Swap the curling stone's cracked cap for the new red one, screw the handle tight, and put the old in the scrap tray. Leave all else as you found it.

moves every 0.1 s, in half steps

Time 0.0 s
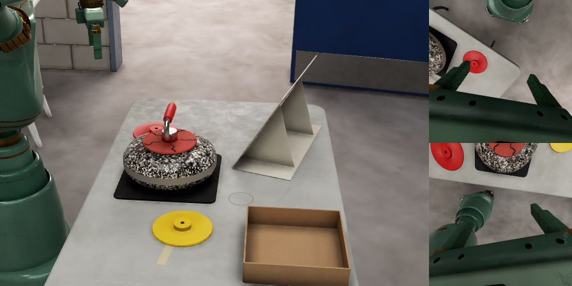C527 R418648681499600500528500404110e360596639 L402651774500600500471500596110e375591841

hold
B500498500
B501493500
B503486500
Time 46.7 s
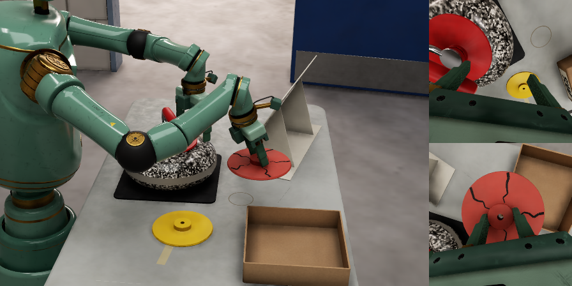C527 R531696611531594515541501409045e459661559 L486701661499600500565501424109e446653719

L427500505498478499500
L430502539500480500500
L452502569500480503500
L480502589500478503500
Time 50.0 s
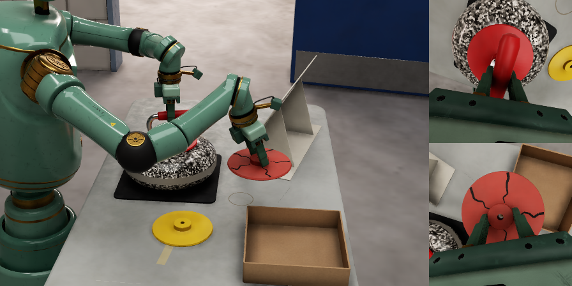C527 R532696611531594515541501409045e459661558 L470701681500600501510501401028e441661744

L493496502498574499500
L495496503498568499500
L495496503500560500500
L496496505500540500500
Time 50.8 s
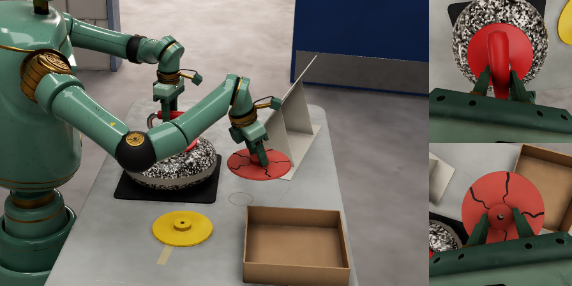C527 R531696611531594515541501409045e459661559 L470701681500600500462500407034e440665743

L499496504500510500540
L497498503500506500523
hold
R503502490500506500500 L498486499
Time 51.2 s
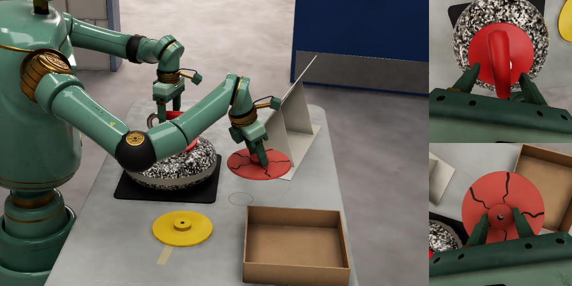C527 R531696611531594515541501409045e459661559 L470701681500600500459500409075e440665743

R514510473500516500500 L498462499
R522518456500526500500 L497436500
R529524444500532500500 L496418505e517426508
R530526440500534500500 L487416520502500501500e508418525
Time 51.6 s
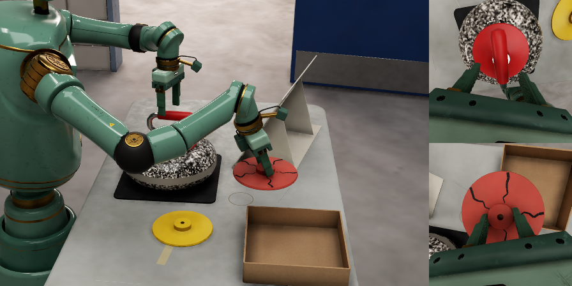C527 R536700603533594509525501403045e459661558 L470689681500600500459500409075e443654745

R530526440498534499500 L472428544e494420549
R530526440498534499500 L459448564
R530526440500536500500 L451468576
R529536441500534500500 L449478582
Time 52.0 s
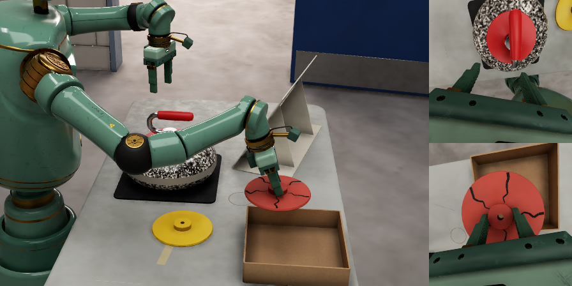C527 R543707589534594500499500400045e459663559 L462677693501600500458500409075e439642758

R528554446498532499500 L449480582
R521574458498524499500 L449482582
R510588478498512499500 L449482582e439472576
R504594495 L454484571
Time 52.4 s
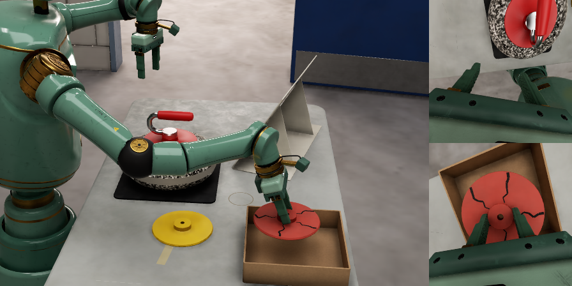C527 R547722580533594494482500402045e460667563 L452672711501600500458500409075e427637775

R500594503 L465488554
R500582500 L478494534
R500560500 L490498515
R499540502500500500500
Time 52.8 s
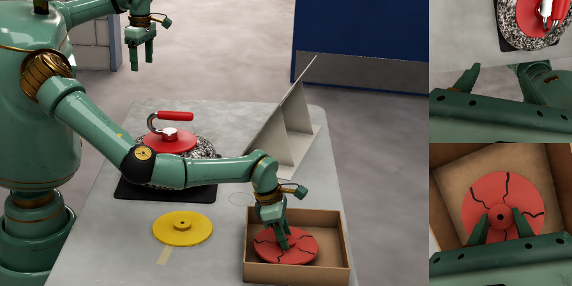C527 R547738580533594493482499402045e460674568 L447671718500600500458500409075e420635782

R499528502
R497518503
hold
hold
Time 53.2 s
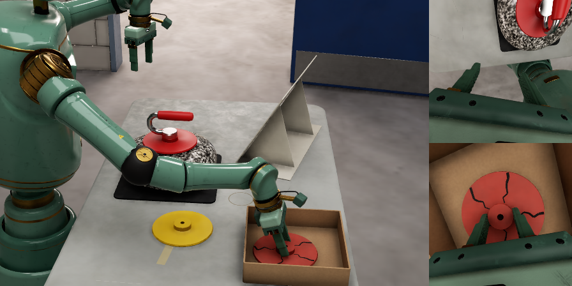C527 R547744580533594493482499402045e460676569 L446671719500600500458500409075e420635782

R498502499500500500500
hold
hold
R500500500
R500498500500500500520
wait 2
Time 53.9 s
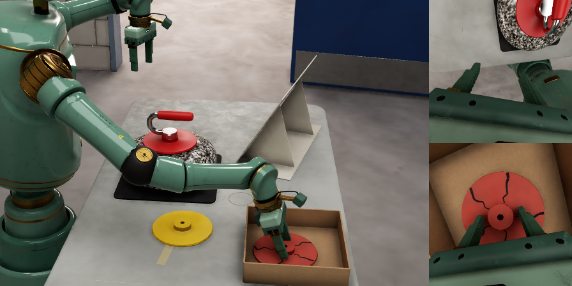C527 R547744580533594493482499402065e460676569 L447671719500600500458500409075e420635782

hold
R497494500
R497468500
R498438499
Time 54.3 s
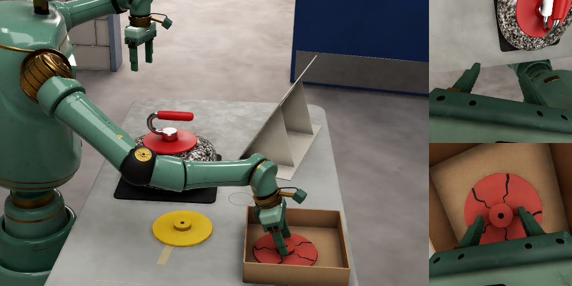C527 R547739580533594493482500402065e459675568 L447671719500600500458500409075e420635782

R498410499
R497394500
R489390501
R476392504
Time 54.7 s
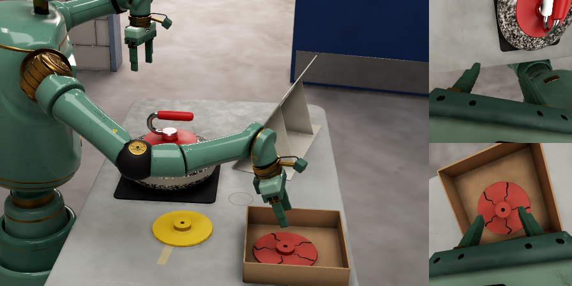C527 R546718581534594493482500402065e459668562 L447671719500600500458500409075e420635782

R455402508e482456455
R438414510
R438434510
R451452510
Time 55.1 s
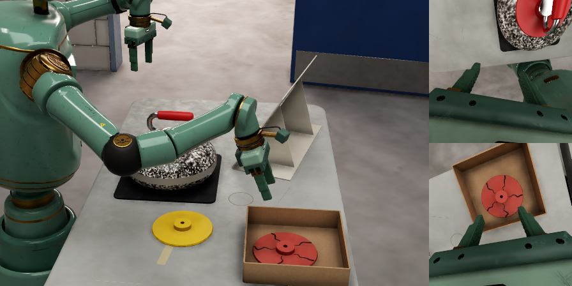C527 R534701583534594493482500402065e453659552 L446671719500600500458500409075e420635782

R473476504
R492492501
hold
hold
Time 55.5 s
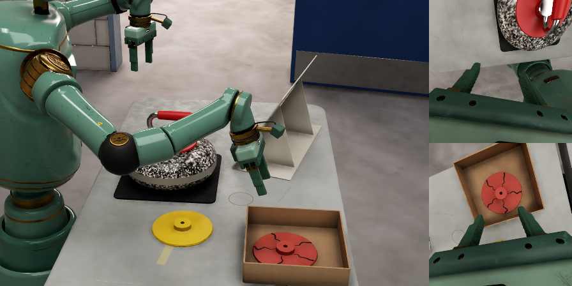C527 R533699583534594493482500402065e452658550 L447671719500600500458500409075e420635782

hold
hold
hold
hold
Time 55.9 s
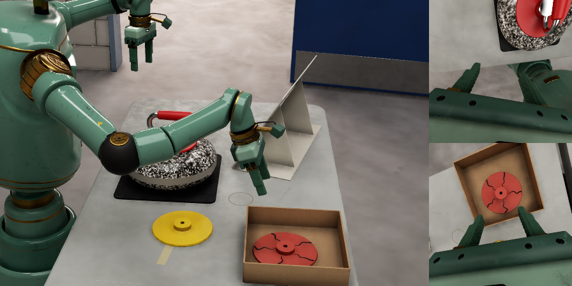C527 R532699583533594494482500402065e452658550 L446671719500600500458500409075e420635782

hold
hold
hold
hold
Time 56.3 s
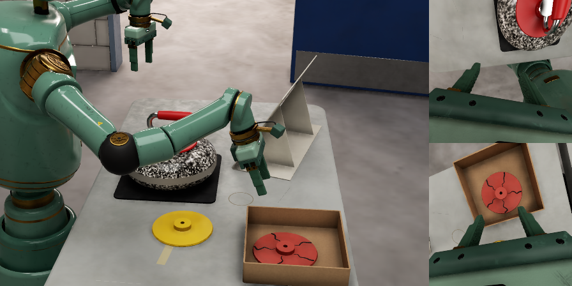C527 R532699583533594494482500402065e452658550 L446671719500600500458500409075e420635782

done
